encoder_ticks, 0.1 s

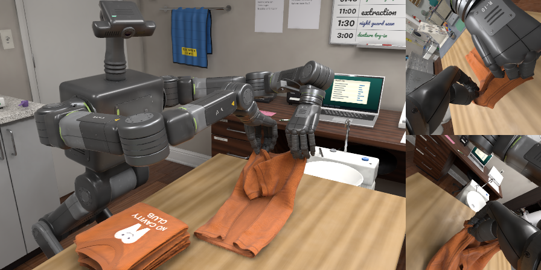R joints 101 6 -84 90 91 -54 -2, 431 179 127, 9 7 -99, 8 99 8, 0, tips 14 38 124, 21 53 126, 3 52 127, -13 47 122, -28 48 109. L joints 99 38 -76 74 112 -85 -58, 558 168 143, 10 7 -99, 8 99 8, 0, tips 16 -41 124, 22 -52 126, 5 -50 125, -13 -47 122, -28 -49 110. Torso joints 223. Base. Camera 882 -752 543, -54 77 -34, 82 57 -2
3201,2118,1089,3070,3087,1428,2027,0,14,38,124,21,53,126,3,52,127,-13,47,122,-28,48,109,3173,2478,1187,2885,3327,1086,1383,0,16,-41,124,22,-52,126,5,-50,125,-13,-47,122,-28,-49,110,223,0,0,2048

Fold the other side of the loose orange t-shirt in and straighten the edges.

3170,2066,1094,2982,3132,1409,1944,0,20,74,105,19,30,116,5,39,120,-13,47,122,-28,48,109,3139,2494,1182,2846,3337,1091,1361,0,20,-77,105,19,-29,115,5,-40,120,-13,-47,122,-28,-50,109,223,0,0,2048
